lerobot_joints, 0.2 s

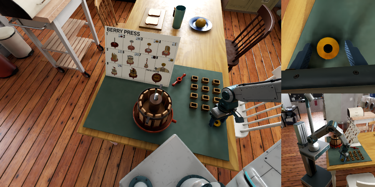R joints -1 49 29 117 -51 44 -2, 435 123 30, -11 -27 -96, -94 33 1, 65. Torso joints 520. Base. Head 52 61. Camera -36 202 764, 30 38 -87, 79 -61 0
{"j1.pos": -1.0, "j2.pos": 49.1, "j3.pos": 28.7, "j4.pos": 117.1, "j5.pos": -51.4, "j6.pos": 44.2, "j7.pos": -1.6, "grip.pos": 59, "t1.pos": 520.4, "forward.pos": 0.0, "left.pos": 0.0, "turn_left.pos": 0.0, "pan.pos": 52.2, "tilt.pos": 60.9}

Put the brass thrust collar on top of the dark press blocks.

{"j1.pos": -1.3, "j2.pos": 49.6, "j3.pos": 28.2, "j4.pos": 117.0, "j5.pos": -51.9, "j6.pos": 43.6, "j7.pos": -1.2, "grip.pos": 59, "t1.pos": 520.4, "forward.pos": 0.1, "left.pos": 0.0, "turn_left.pos": 0.0, "pan.pos": 52.2, "tilt.pos": 60.8}
